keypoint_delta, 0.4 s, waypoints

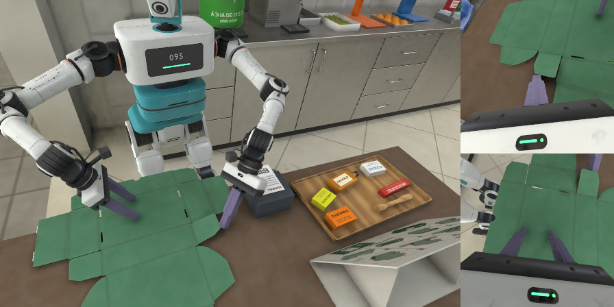R -252 683 504, 47 86 17, 39 -3 -92, 62. L 27 679 455, -33 78 -53, -72 15 68, 0. Base. Camera 1502, 4 67 74, 100 -6 0

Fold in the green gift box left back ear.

R505508489492492514488508522 L486474475485509533491515527 B500500500
